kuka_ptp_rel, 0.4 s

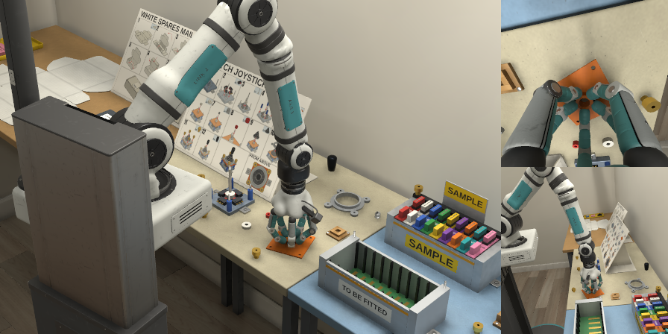R joints 22 41 126 0 13 -128, 424 -147 817, 0 0 -100, -27 96 0, 24, tips 0 -20 144, 18 -6 143, 12 16 143, -11 16 143, -18 -6 144. Torso joints 746. Base. Camera -980 -1042 2034, 69 50 -52, 59 -81 0

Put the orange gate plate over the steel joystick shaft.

PTP_REL {A1 -1.28, A2 -3.84, A3 1.46, A4 -0.66, A5 2.20, A6 2.92}
GRIP(8.9)
